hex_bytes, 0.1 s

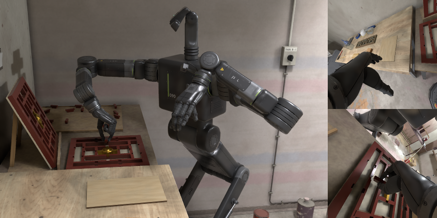R -239 597 1458, -8 99 -14, 99 9 10, 0, tips 15 36 124, 16 58 125, 7 45 63, -10 43 56, -22 42 51. L 81 416 1181, 0 100 0, 70 0 72, 96, tips 15 12 123, 21 -106 124, 4 -106 125, -13 -107 122, -28 -104 102. Base. Camera 1497, 1 30 95, 100 -2 0

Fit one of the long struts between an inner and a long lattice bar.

800800800800800800FFF800800800800800800800800800800800800800800800800800800800800800000800800800800800800800800800800800800800800800800800800
